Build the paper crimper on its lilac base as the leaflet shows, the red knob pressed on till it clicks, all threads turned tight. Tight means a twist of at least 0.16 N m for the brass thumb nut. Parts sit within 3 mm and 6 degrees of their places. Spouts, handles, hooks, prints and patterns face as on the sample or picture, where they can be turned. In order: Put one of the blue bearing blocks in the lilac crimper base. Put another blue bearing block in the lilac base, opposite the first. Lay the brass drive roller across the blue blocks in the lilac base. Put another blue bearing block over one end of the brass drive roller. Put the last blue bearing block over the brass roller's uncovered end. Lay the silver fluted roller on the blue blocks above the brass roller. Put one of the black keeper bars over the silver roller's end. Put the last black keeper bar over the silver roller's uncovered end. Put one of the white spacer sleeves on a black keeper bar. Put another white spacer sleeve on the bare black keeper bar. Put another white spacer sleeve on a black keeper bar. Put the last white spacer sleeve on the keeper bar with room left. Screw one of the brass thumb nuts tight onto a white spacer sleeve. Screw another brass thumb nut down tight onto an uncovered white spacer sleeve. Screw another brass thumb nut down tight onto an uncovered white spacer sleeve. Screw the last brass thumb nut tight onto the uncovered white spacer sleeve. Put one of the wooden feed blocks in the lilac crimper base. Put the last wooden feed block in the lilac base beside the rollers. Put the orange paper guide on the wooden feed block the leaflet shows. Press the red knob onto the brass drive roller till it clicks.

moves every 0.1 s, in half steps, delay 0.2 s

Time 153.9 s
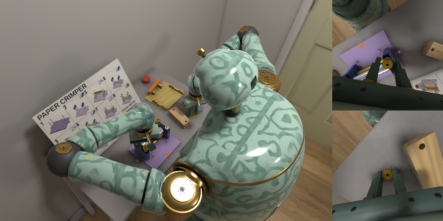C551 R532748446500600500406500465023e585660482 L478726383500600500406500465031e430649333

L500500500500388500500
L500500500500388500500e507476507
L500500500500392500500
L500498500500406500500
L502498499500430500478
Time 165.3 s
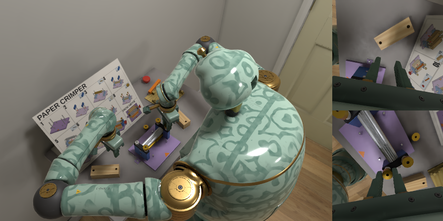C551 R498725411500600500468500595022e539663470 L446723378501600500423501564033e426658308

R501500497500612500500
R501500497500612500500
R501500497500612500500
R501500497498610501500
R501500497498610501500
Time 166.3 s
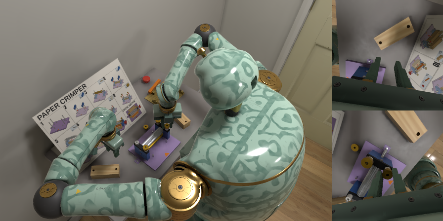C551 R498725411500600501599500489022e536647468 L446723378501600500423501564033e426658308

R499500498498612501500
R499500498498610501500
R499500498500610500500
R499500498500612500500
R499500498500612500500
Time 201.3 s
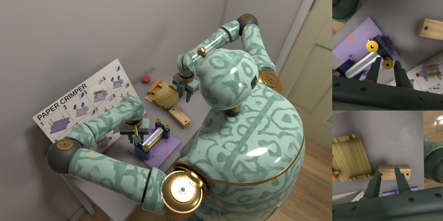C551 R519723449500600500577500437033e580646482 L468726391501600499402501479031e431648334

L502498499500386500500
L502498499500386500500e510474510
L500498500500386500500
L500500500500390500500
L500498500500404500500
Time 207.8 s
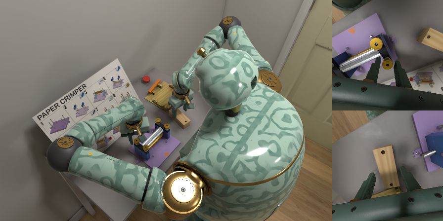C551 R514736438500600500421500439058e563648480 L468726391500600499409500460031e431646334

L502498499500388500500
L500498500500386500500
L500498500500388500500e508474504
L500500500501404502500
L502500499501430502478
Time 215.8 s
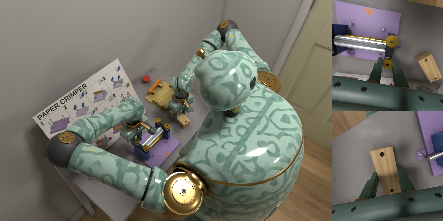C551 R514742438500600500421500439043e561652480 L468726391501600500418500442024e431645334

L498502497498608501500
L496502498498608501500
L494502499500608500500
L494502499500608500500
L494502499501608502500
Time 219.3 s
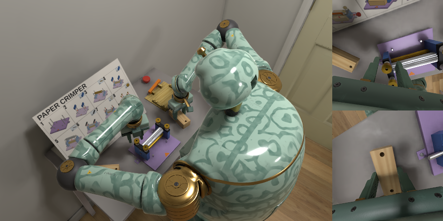C551 R514742438500600500420500439043e561651480 L467726394499600503593500536038e430671331

L501498494498484501500
L501500494498484501500
L502500496499482498500
L502500496499482498500
L501500494500482500500
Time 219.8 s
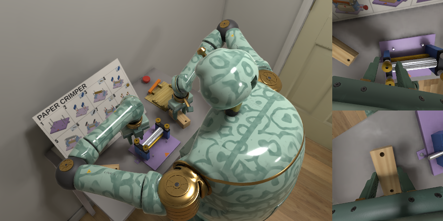C551 R514742438500600500420500439043e561651480 L467726393499600501586500551038e430669330

L504500495498484501500
L502498496497484499500
L502498496499482498500
L501500494500482500500
L501500494500484500500
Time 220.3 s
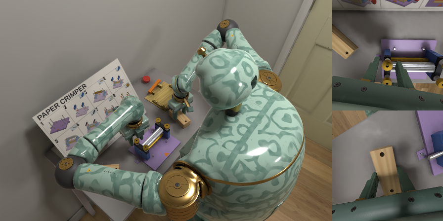C551 R514742438500600500420500439043e561651480 L467726392500600500577500564038e429668330

L501498494497484499500
L501500494497482499500
L502500496500482500500
L502500496500482500500
L502498496499484498500
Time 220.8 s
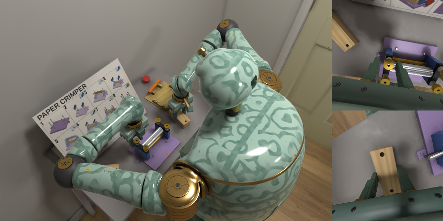C551 R514742438500600500420500439043e561651480 L467726391500600499565501576038e429666330

L502498496499486498500
L502500496500490500500
hold
hold
hold
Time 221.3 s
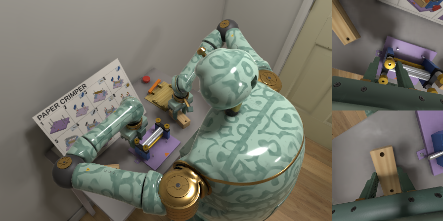C551 R514742438500600500420500439043e561651480 L468726390501600498557501582038e429665330

L501498504
L501498509503500501472
hold
hold
hold
hold
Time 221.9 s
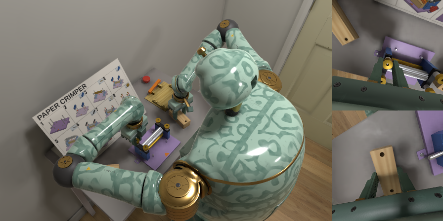C551 R514742438500600500420500439043e561651480 L468726392500600499557500582021e429666331

hold
L500500500500532500500
L500500500500560500500
L500500500500550500500
L501500497500522500500
hold
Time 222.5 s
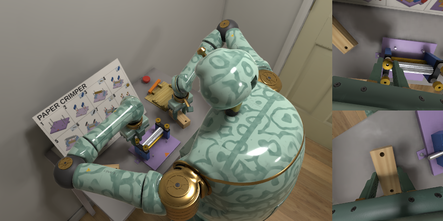C551 R514742438500600500420500439043e561651480 L468726392500600499577500564023e429668330

hold
L501500497500502500510
hold
hold
hold
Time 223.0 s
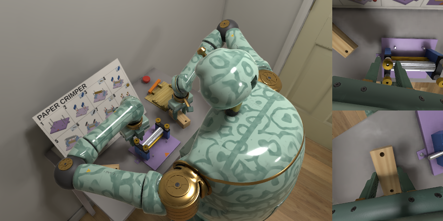C551 R514742438500600500420500439043e561651480 L468726391500600500578500562032e429668330

R502494499 L500494500
R502476499 L499478498500498500500
R501452497 L493462493500492500500
R501424497500498500500 L468464474500474500500
R498406494500494500500 L440476454500454500500
R493404476502478499500 L424496441500442500500
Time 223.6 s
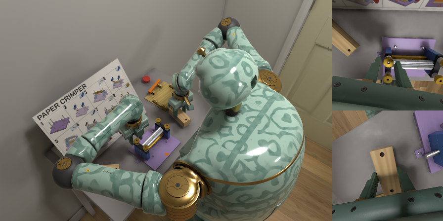C551 R514737438500600500420500439043e562648480 L467722391500600499577500564032e429665329

R488414457505458497500 L421512437500438500525
R483438444507444496500 L426534441500436500500
R482462437505436497500 L430550446500436500500
R480476434505432497500 L438558451498442501500
R480480434505432497500 L445556458499448503500
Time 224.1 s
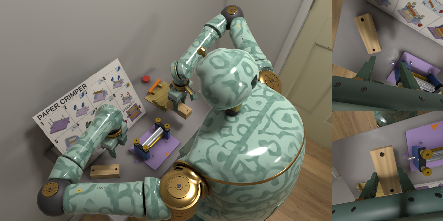C551 R511715429501600504444504417043e556632474 L447724376501600500532500595057e427664305

R477484434506432498500 L459544468499460503500
R475486435506432501500 L473530477500472500500
R475490435506432501500 L488514489500486500500
R473494436506432501500
R473504436506432501500 L500498500
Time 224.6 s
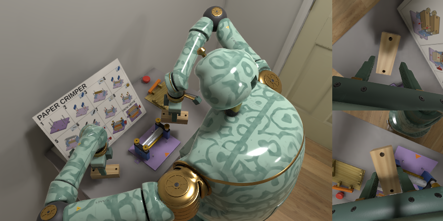C551 R505711414500600509497509400043e541630466 L436735368501600500496500600057e428668297

R475514438506434501500e441530460
R476526439505434504500e444544463
R478540442505436504500e446556464
R483560454503448505500
R488574467502462503500
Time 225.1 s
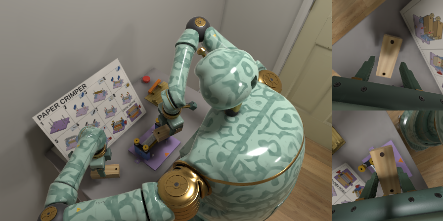C551 R498715396491599512559515421043e522639453 L436736368501600500494500600057e428668297

R494568485501480502500
R499548496
R503524501
R503508501
hold
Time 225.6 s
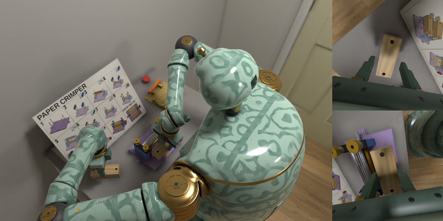C551 R496730390487599511576517437043e517651450 L436736368501600500494500600057e428668297

hold
R492504510 L502514499
R483512518499500498500 L502530499
R480518521 L502534499
R482520517 L500528500500500500474
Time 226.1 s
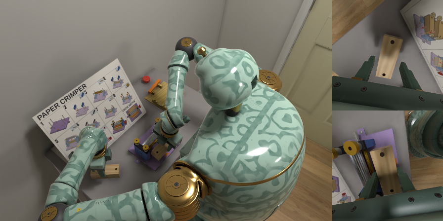C551 R494732392488599511576517437043e518653452 L436739368501600500494500600057e428669297

R490520510500500500500 L502516499
R494520506499500498500
R498518504
R498514501499500498500
R500508500
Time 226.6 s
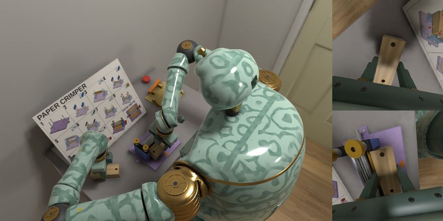C551 R491738395489599510576515437043e519658453 L436743368501600500494501600043e428671297

hold
hold
R500502500500500500510
R500502500500500500504
R499498503
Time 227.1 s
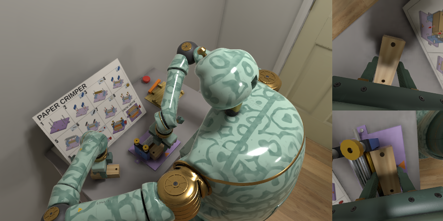C551 R491739394490599509576514437053e519659453 L436743368501600500494501600043e428671297

R503496498
R505488497
R507480496
R507468496e502482503 L500486500
R505454497 L501464502
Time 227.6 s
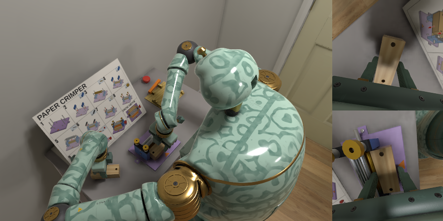C551 R492737394490599509576514437047e519657453 L436743368501600500494501600043e428671297

R507450503 L506440515500492500500
R508452516 L513422537497482499500
R514456542499498498500 L519416560494474499500
R518456573498496497500 L524420575494470499500
R515462594498494497500 L533430581493466497500
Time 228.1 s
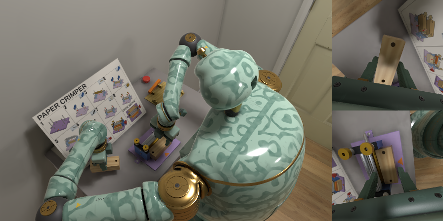C551 R493725398490599509577514437047e524649458 L438728374501600498483502598043e427663304

R506472605498494497500 L544440583493462497500
R495490607498496497482 L558456582493462497500
R488510607497496495500 L571474580493462497500
R484524608498494497500 L577502574493462497500
R482526606499494496500 L576530569495462496500
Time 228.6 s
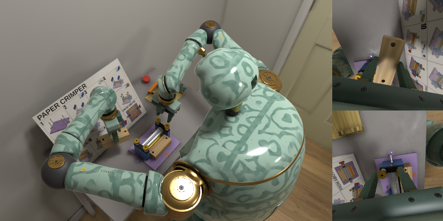C551 R494719421492600506580510440033e541647471 L448715393504600492455509589043e428653325

R482526606499494496500 L570552561497462495500
R480526606498494497500 L562566549497464495500
R481526607499496498500 L549566537497470495500
R481526607501496497500 L535552527498480497500
R482526606501494497500 L520530515501488497500
